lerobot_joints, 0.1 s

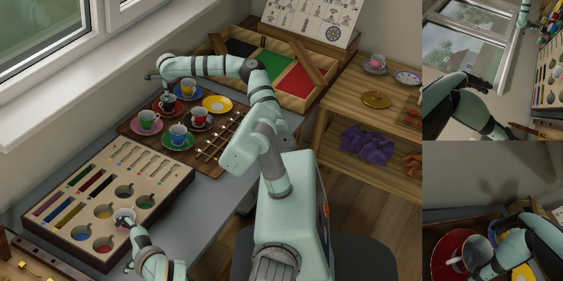R joints 133 98 -120 80 103 -98 123, 563 -612 94, 0 0 -100, 8 -100 0, 78, tips 12 -6 105, 20 85 105, 5 85 105. L joints 29 88 49 113 143 -81 -5, 470 310 330, 58 -26 -77, -30 81 -50, 81, tips 13 10 103, 18 -89 104, 3 -90 105. Torso joints 71. Camera 241 1026 1259, 7 -77 -64, -99 -15 7
{"right_j1.pos": 133.1, "right_j2.pos": 98.1, "right_j3.pos": -120.0, "right_j4.pos": 80.2, "right_j5.pos": 103.0, "right_j6.pos": -97.6, "right_j7.pos": 123.5, "right_grip.pos": 97, "right_thumb_x.pos": 12.2, "right_thumb_y.pos": -5.9, "right_thumb_z.pos": 104.6, "right_index_x.pos": 20.0, "right_index_y.pos": 84.8, "right_index_z.pos": 105.1, "right_middle_x.pos": 5.4, "right_middle_y.pos": 84.7, "right_middle_z.pos": 105.0, "left_j1.pos": 29.4, "left_j2.pos": 87.8, "left_j3.pos": 48.7, "left_j4.pos": 113.1, "left_j5.pos": 142.7, "left_j6.pos": -81.0, "left_j7.pos": -5.1, "left_grip.pos": 100, "left_thumb_x.pos": 12.7, "left_thumb_y.pos": 10.4, "left_thumb_z.pos": 103.3, "left_index_x.pos": 17.8, "left_index_y.pos": -89.1, "left_index_z.pos": 104.2, "left_middle_x.pos": 3.4, "left_middle_y.pos": -89.6, "left_middle_z.pos": 105.2, "t1.pos": 70.8}

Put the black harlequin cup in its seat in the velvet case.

{"right_j1.pos": 130.7, "right_j2.pos": 97.7, "right_j3.pos": -120.5, "right_j4.pos": 80.5, "right_j5.pos": 102.2, "right_j6.pos": -95.4, "right_j7.pos": 125.2, "right_grip.pos": 97, "right_thumb_x.pos": 12.3, "right_thumb_y.pos": -5.9, "right_thumb_z.pos": 104.7, "right_index_x.pos": 20.0, "right_index_y.pos": 84.7, "right_index_z.pos": 105.1, "right_middle_x.pos": 5.4, "right_middle_y.pos": 84.9, "right_middle_z.pos": 105.0, "left_j1.pos": 29.4, "left_j2.pos": 87.8, "left_j3.pos": 48.7, "left_j4.pos": 113.1, "left_j5.pos": 142.7, "left_j6.pos": -81.0, "left_j7.pos": -5.1, "left_grip.pos": 100, "left_thumb_x.pos": 12.7, "left_thumb_y.pos": 10.3, "left_thumb_z.pos": 103.3, "left_index_x.pos": 17.8, "left_index_y.pos": -89.0, "left_index_z.pos": 104.3, "left_middle_x.pos": 3.4, "left_middle_y.pos": -89.5, "left_middle_z.pos": 105.3, "t1.pos": 70.7}
